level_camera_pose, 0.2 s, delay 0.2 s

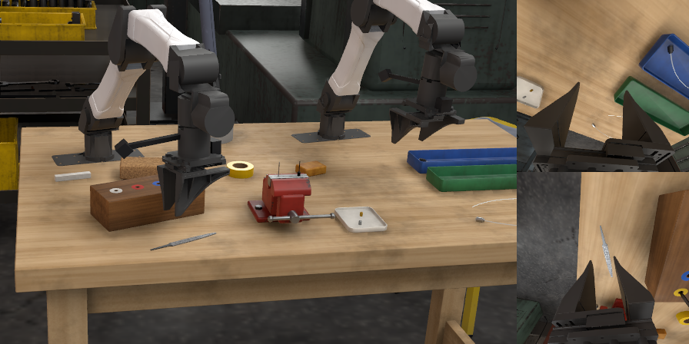R -117 604 1398, 3 100 -8, -59 8 80, 36. L 357 568 1765, -6 100 0, 85 5 53, 75. Camera 678, 2 35 94, 100 -6 0
R471651600503600492441508580036 L589642691494600500585505553075

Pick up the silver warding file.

R471660599501600497440503580030
